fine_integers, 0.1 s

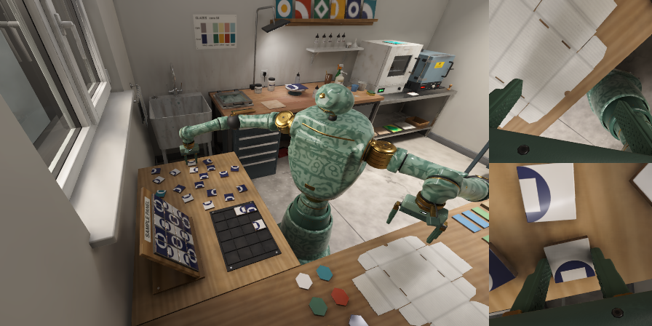R 412 -692 18, 0 0 -100, 85 -53 0, 49. L 345 425 230, 0 0 -100, 0 -100 0, 110. Base. Camera 1080 282 847, -63 -51 -59, -64 77 2
41152,-69199,1809,-27512,-15151,-22,4877,34543,42484,22959,-31382,63,47,11000,0,0,0

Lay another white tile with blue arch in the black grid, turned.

41249,-68895,2610,-27312,-15503,-16,3880,34559,42491,22949,-31382,63,48,11000,-4,4,0
